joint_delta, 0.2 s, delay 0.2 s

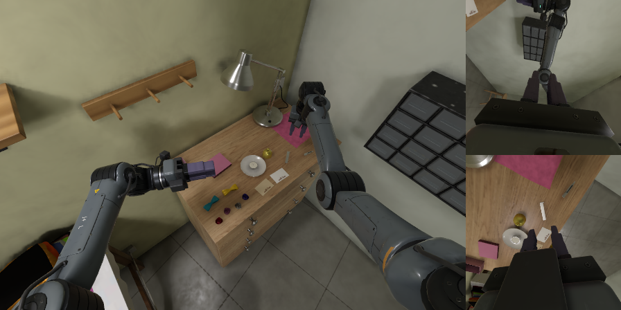R joints 39 25 28 52 0 -98 17, 540 -623 177, 0 0 -100, -81 -59 0, 32. L joints 71 -8 -84 27 -54 72 -68, 518 -190 335, -43 -90 0, 0 0 100, 20. Torso joints 560. Base. Head -37 54. Camera 218 -44 863, 46 -35 -81, -60 -80 0

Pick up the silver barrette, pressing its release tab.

R501500500507500493500500 L502504511508488490495500 T457 B500500500 E501500
